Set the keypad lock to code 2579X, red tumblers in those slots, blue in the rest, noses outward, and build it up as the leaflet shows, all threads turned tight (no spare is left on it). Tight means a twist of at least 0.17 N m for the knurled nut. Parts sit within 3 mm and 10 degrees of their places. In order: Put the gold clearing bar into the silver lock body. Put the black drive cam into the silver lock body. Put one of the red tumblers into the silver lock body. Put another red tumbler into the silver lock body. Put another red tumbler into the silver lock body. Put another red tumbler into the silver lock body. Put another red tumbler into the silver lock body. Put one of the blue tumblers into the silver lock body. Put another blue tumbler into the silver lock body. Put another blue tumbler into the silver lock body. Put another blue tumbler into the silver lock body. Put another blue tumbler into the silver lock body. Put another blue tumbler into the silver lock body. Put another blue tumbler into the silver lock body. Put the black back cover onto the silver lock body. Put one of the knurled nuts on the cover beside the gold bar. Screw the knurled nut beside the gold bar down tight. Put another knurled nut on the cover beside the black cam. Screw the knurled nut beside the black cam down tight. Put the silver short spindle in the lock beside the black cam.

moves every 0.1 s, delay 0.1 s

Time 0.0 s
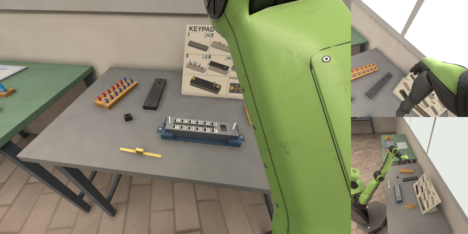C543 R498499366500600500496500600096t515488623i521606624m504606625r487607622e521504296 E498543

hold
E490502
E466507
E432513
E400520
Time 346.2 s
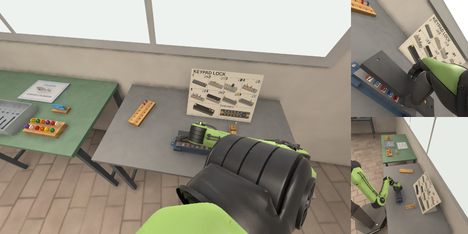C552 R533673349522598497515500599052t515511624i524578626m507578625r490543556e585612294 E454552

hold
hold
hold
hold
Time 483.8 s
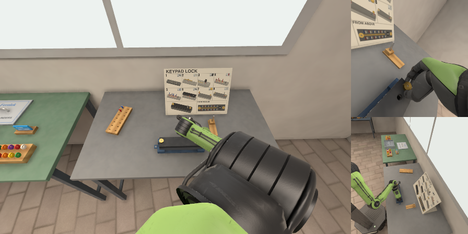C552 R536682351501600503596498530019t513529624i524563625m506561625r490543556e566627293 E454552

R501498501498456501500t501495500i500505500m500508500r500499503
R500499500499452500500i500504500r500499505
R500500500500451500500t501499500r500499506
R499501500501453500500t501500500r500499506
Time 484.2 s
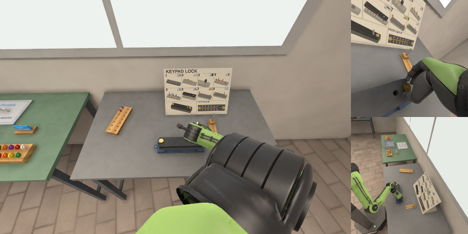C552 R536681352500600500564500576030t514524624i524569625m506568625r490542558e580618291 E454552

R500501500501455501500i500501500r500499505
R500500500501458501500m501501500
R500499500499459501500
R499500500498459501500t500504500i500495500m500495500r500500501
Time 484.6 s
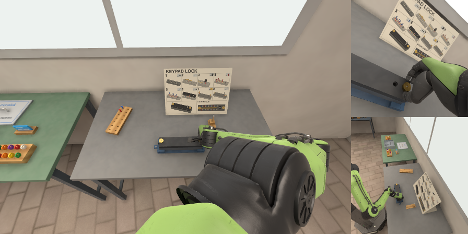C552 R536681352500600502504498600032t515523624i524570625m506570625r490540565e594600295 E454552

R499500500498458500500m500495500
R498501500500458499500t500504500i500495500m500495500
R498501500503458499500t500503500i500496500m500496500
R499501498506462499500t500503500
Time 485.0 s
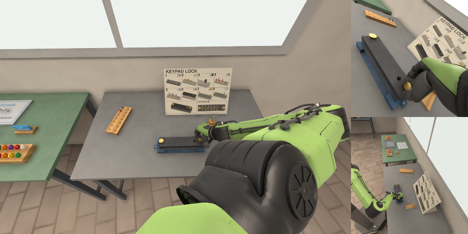C552 R536681351500600500452500588024t515527624i524566625m506566625r490540566e597582307 E454552

R500500497508467498500t500499500i500499500m500499500
R500501498t500506499i499497499m500498499r500500499
R500501501498505501500t501512497i499494498m500495498r500500497
R500501502493524503500t501515496i499492498m500493497
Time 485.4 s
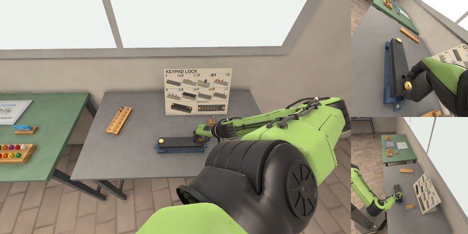C552 R536682351501600509415496552020t515529624i524564626m506563625r490540566e596580309 E454552

R500500501493535503500i499493498r500500497
R500499500495539502500i499493498r500500497
R501499500498540502500t505515496i499493498m499494498
R500499500501539501500t505512496r500500497
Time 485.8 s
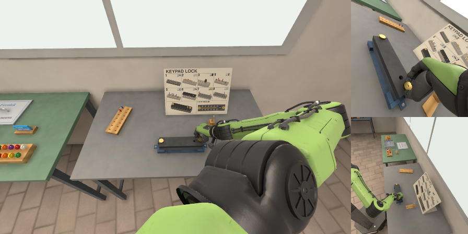C552 R536682351500600500444500583016t512531624i524562625m507561624r490540562e597583307 E454552

R500499499502538500500t504507498i499496499m500498500
R499500499501537500500m500499500r500501497
R499500500500537499500t503508498
R499500501499537499500i499494498r500501498
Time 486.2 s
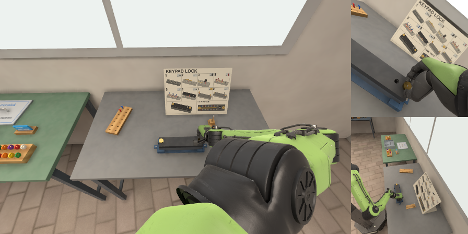C552 R536682351499600502497498600017t515530624i524563625m506561625r490541558e595598296 E454552

R499500501498539499500
R499500501498540500500
R500500501499540500500i499495499r500501499
R500499501500540500500
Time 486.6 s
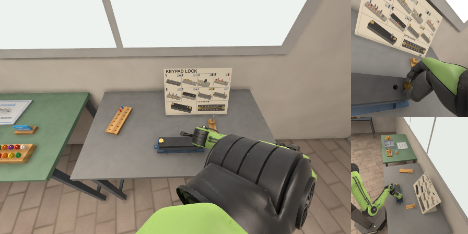C552 R536682351500600500551500586017t514530624i524562625m506561625r490542557e584615290 E454552

R500499501501540499500
R500500501502538499500t502505499i499497499m500499500
R500500501503534499500t499500500i500500499m500499500
R500500501503525499500t500498500i500501500m500502500
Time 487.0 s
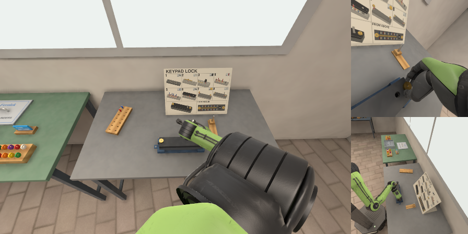C552 R536682351500600501587500550017t514530624i524562625m506561625r490543556e570625292 E454552

R501500501502512499500t501497500i500503500m500503500
Rt502496500i500504500m500504500
Rt501494500i500505500m500506500r500499503
R501500501t501494500i500504500m500506500r500498506
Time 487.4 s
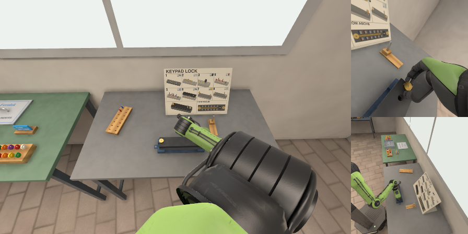C552 R535682351502600504597498523022t513527624i524565625m506564625r490543556e565627293 E454552

Rt501495501r500497506
Rr500499506
Rt501499500i500501500r500500504
R501500501t501500500
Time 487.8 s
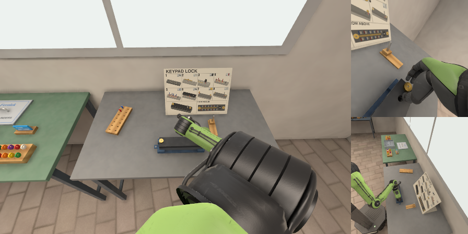C552 R536682351502600504597497523033t514522624i524570625m506570625r490540562e564627294 E454552

Rr500500502
Rr500500501
hold
R500500500500498500500
R501499500498485501500
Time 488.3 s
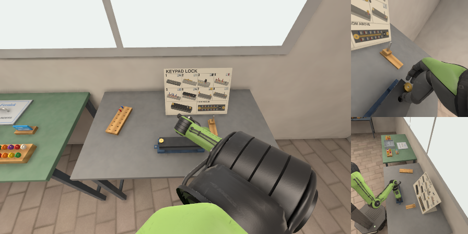C552 R536682351502600504597497523034t515521624i524570625m506570625r490540566e565627294 E454552

R501497500496471501500
R501497500496459500500t500502500
R500499500498454500500
R500500499500451500500
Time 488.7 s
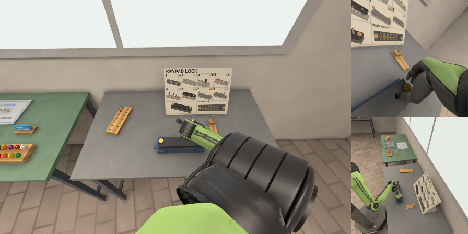C552 R536681351501600500582499557033t515522624i524570625m506570625r490540566e573623291 E454552

R499500499501452500500
R499500499501454501500
R499500500501457501500
R500500500500459501500
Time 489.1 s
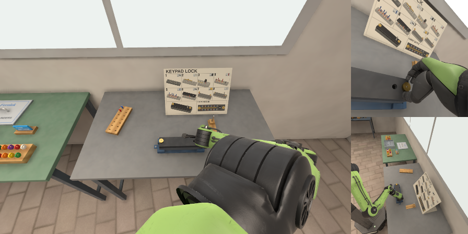C552 R536681351501600502527498596032t515524624i524570625m506570625r490540566e590607292 E454552

R500500501499460501500t500503500i500496500m500496500
R499500501498459501500t500504500i500495500
R498501500498458500500t500504500i500495500m500496500
R498502500501457499500t500504500i500495500m500495500
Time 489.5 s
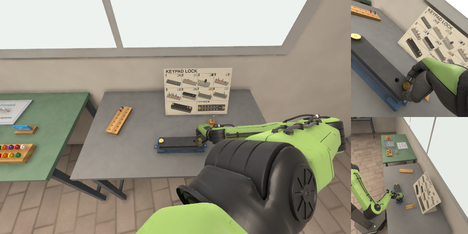C552 R536681352500600500467500594026t515526624i524567625m506567625r490540566e597587304 E454552

R499501499504459499500t500503500
R499500498507464499500t499500500i500499500m501500500
R499500497508473498500t500506498i499497499m500499499r500500499
R500500499503495500500t501513496i499494498m500496498r500500497
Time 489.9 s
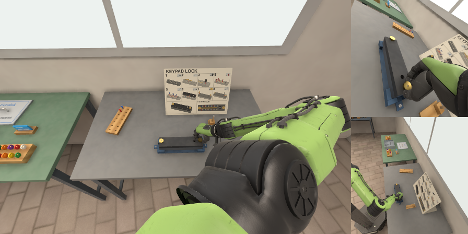C552 R536682351501600505420498560021t516528624i524564626m506563625r490540566e596579310 E454552

R500500501495516502500t501516495i499493497m499494497
R500500501492530503500t500512497i499494498m500496498r500500497
R500500502494537502500t501512497i499493498m500494498r500500497
R500499501497539502500t503513496
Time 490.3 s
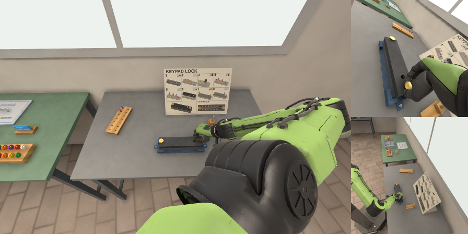C552 R536682351500600502428498570017t514531623i524563625m506563624r490540563e596580309 E454552

R501499500500539501500t503514496i498493498r500500497
R501499500501538501500i498493498
R501500500501537500500r500501497
R500500500501537499500
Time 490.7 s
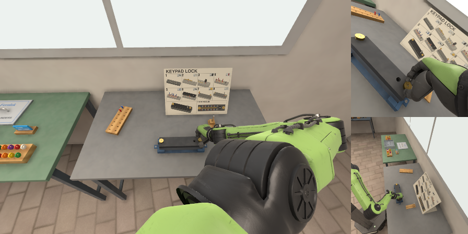C552 R536682351498600501477499597017t515530624i524563625m506562624r490540559e597591300 E454552

R500500501500538498500
R500500501499539499500r500501499
R501500501498539500500
R501500501499540500500
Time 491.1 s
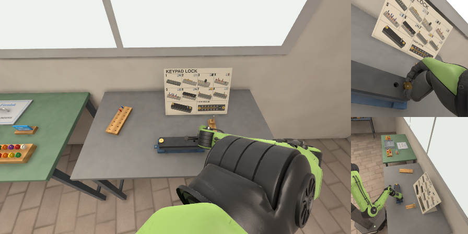C552 R536682351500600501531499595017t515530624i524562625m506562624r490542557e589609291 E454552

R501500501499540499500t502513496i499494498r500501499
R502499501500540499500m500496499
R501500500501539499500t502510498i499496499m500497499
R501500500503536499500t501504500i500499500m500499500
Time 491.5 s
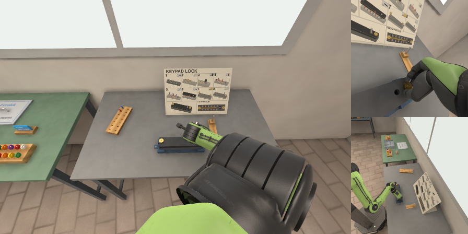C552 R536682351500600500578500562017t514530624i524562625m506562624r490543556e575622291 E454552

R501499500503528499500t500499500i500501500m500501500r500499501
R502498500500503499500t501498500i500502500m500502500
R502498501497477500500t501497500i500503500m500503500
R503498501497460500500t501496500i500504500m500504500
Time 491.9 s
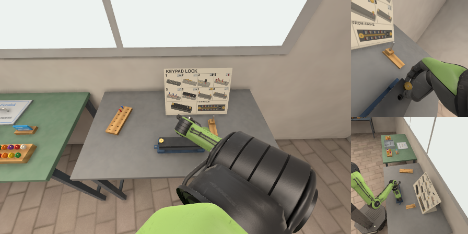C552 R536682351501600503595498532021t514528624i524564625m506564625r490542556e567626293 E454552

R502499500498453500500t500496500i500505500m500505500r500499504
R500499499500451500500t500497500r500499505
R499500500501451500500r500498506
R499500500501454501500i500501500r500499505
